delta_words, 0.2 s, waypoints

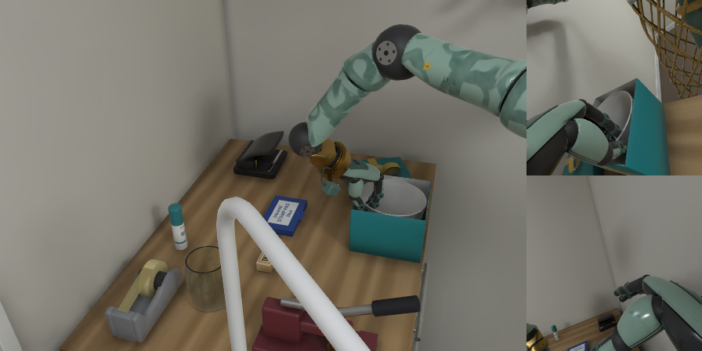R 454 238 919, -79 46 -41, -52 -14 84, 81, tips 13 -10 103, 18 89 104, 3 90 105. L 159 569 774, 10 99 5, -92 11 -37, 0, tips 13 -35 103, 18 -46 104, 3 -46 104. Camera 1484, -3 53 84, 100 5 0

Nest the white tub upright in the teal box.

R right 0 tipaway 0 L down 5 tipnear 3 tipleft 6 open 1t500495498i500504498m500501500
